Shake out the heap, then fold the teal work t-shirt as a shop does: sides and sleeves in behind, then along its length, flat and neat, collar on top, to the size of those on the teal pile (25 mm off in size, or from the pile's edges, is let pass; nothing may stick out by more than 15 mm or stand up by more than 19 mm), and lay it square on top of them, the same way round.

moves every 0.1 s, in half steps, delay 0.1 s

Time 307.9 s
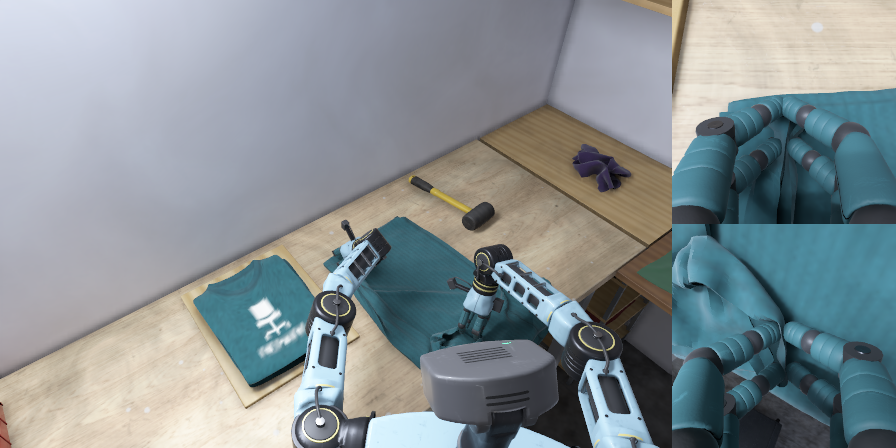C545 R574783434484595474554531578000t519491629i519507629m481508630r481494629e611720378 L494782503463575554583500556000t519504631i519495632m481492630r481510630e487721403

R504500498t500509496i500485492m500483491r500515492 L505498497502500499500t500497497i500508494m500508496r500490496
R504498500t500506498i500490495m500488494r500510495 L505498497t500508500i500493499m500496501r500502501
R503498503t500498501i500501500m500500499r500499500 L505498497m500496501r500502501
R503498503t500493502i500509502m500508501r500491502 L505498497503500501500t500509500i500490500m500492500r500507501
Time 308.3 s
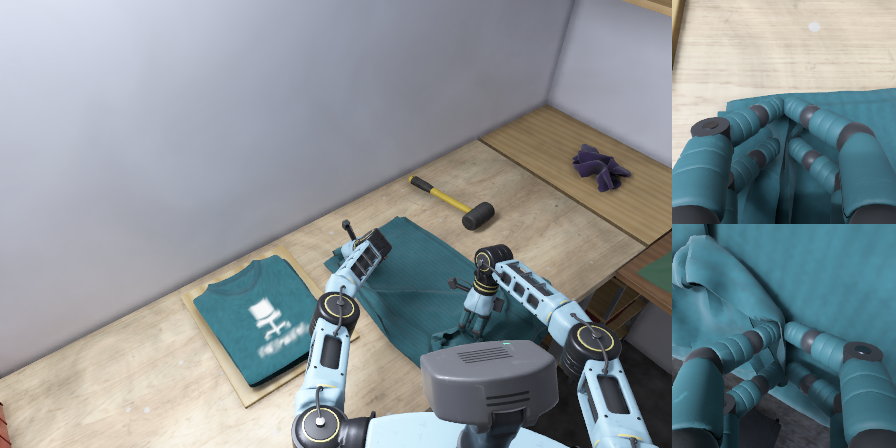C545 R574784435484595474554531578000t519491629i519507629m481508630r481493629e611720378 L494783503463575555583500556000t519508631i519492631m481489631r481511631e489722403

R503498503t500490502i500512502m500511501r500487502 L505498497m500493500
R503498503t500491502i500512502m500511501r500487502 Lt500506500i500493500m500491500r500507500
R503498503t500494501 L505496496t500506500i500494500m500494500r500505500
R503498503t500496500i500505500m500505500 L503496497i500495500r500504500
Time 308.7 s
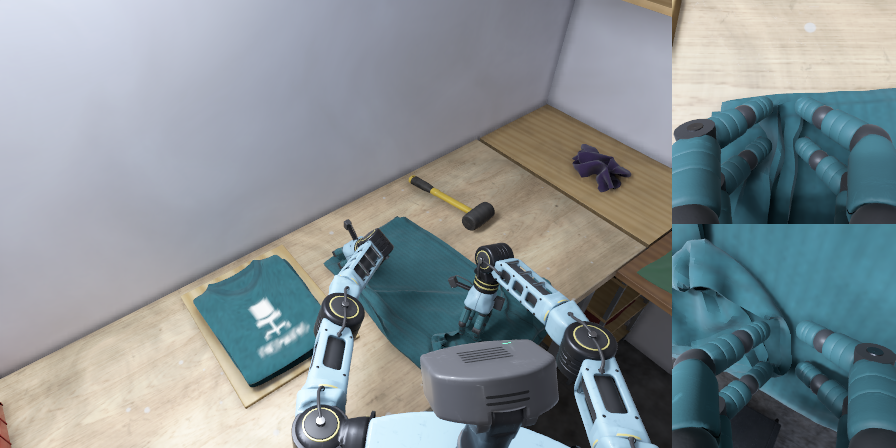C545 R575784436484595474554531578021t519481631i519518631m481518631r481482631e609720379 L495783504463575555583500556017t519517631i519483631m481481631r481518631e491723402

R504498500t500496500i500504500m500504500r500496500 Lt500505500i500495500m500498500r500504500
R505498502 L502496495i500497500
R505496502t500498500i500502500 L503494492i500498500m500499500
R505490502 L502486490
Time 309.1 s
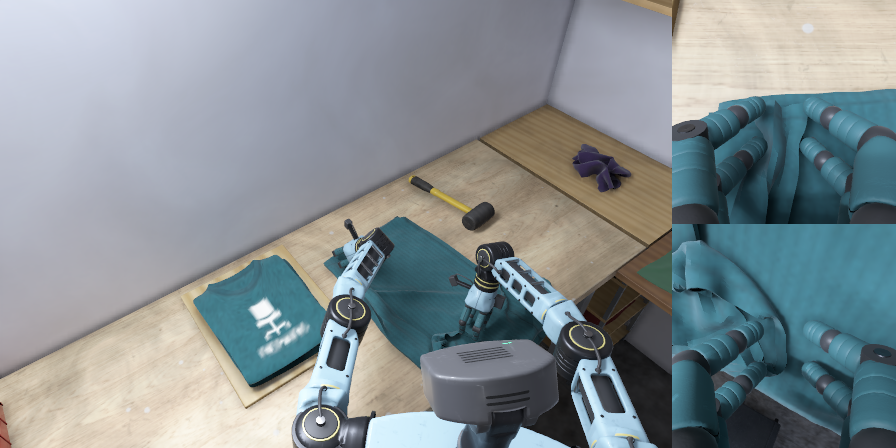C545 R575783437484595474554531578029t519477631i519522631m481523631r481477631e607720379 L496783505463575555583500556027t519522631i519478631m481478631r481522631e495724402

R504482500t500499500i500501500m500501500r500499500 L500478491i500499500m500499500
R505472502i500501500 L499470489
R505466502 L501466488
R506466499 L501464488
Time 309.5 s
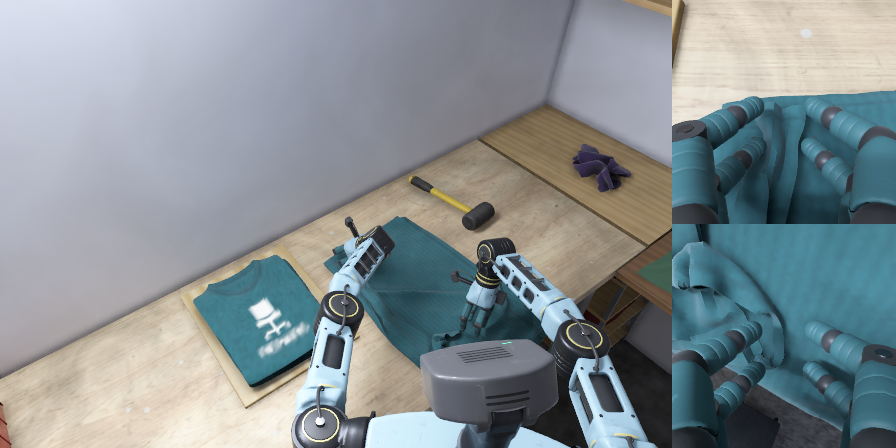C545 R576781439484595474554531579031t519476631i519523631m481524631r481476631e606719379 L496780504463575556583500556029t519522631i519477631m481478631r481522631e491722403

R505470497 L501468488t500501500r500501500
R505478497 L500476491
R504484498 L501484493
hold
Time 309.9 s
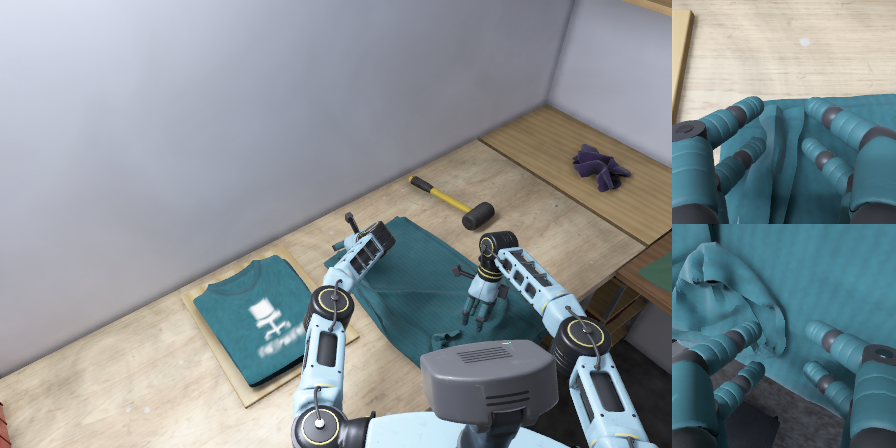C545 R577776439484595474554531579031t519476631i519524631m481524631r481476631e606717379 L496775503463575556583500556030t519523631i519477631m481477631r481523631e486718403

hold
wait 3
R500498491
R502498490
hold
